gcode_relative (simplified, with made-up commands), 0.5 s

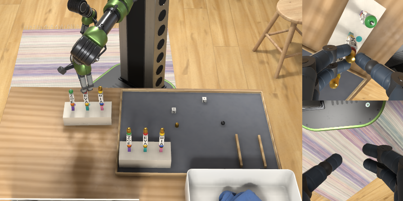R 74 -199 641, 0 -1 -100, 100 0 0, 27, tips 0 -23 145, 12 22 147, -12 22 147. L 599 318 987, -1 -1 -100, -42 -91 1, 4, tips 0 11 145, 12 -10 146, -12 -9 146. Base. Camera 1330 1181 2102, -54 -42 -73, -63 78 2

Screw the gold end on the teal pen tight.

T1 G91 G1 X0.0 Y0.0 Z0.0 A0.0 B0.0 C0.0 S27.2
T2 G91 G1 X1.7 Y-0.5 Z0.6 A0.3 B-0.2 C17.5 S7.5
T2 M100 (thumb) 0.0 6.6 1.7
T2 M100 (index) 0.0 -7.0 2.4
T2 M100 (middle) 0.0 -4.6 0.5
